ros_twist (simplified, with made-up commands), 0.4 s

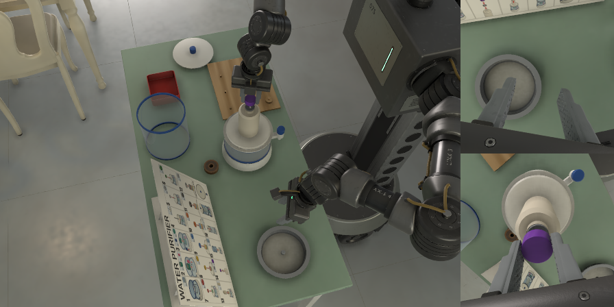R 499 8 1026, 0 -1 -100, -92 39 -1, 33. L 497 348 942, 32 -13 -94, -38 -92 0, 50. Camera 750 748 2077, -12 -47 -87, -97 25 0

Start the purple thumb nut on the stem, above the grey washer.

right_twist: {linear: {x: 0.001, y: 0.007, z: -0.010}, angular: {x: -0.01, y: 0.00, z: 0.19}}
right_gripper: {position: 0.021}
left_twist: {linear: {x: 0.000, y: 0.000, z: 0.000}, angular: {x: 0.00, y: 0.00, z: 0.00}}
left_gripper: {position: 0.050}
